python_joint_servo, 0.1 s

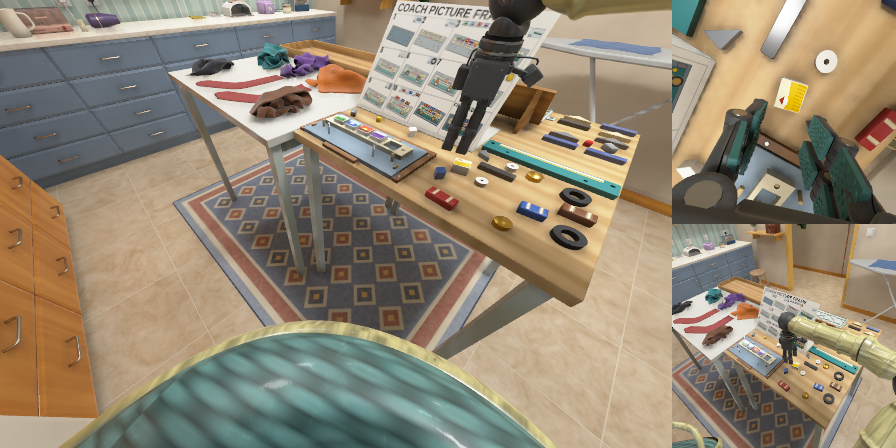R joints 136 29 63 103 -51 -82 -21, 652 -41 893, 0 0 -100, -99 15 0, 46. Torso joints 286. Base. Camera 111 30 1135, 62 25 -74, 38 -92 0
arm.servo_j([2.380, 0.507, 1.094, 1.794, -0.886, -1.430, -0.364])
arm.gripper.move(0.046)
torso.move(0.286)
base.move(0.000, 0.000, 0.000)

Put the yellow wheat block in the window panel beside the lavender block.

arm.servo_j([2.382, 0.516, 1.090, 1.802, -0.889, -1.428, -0.365])
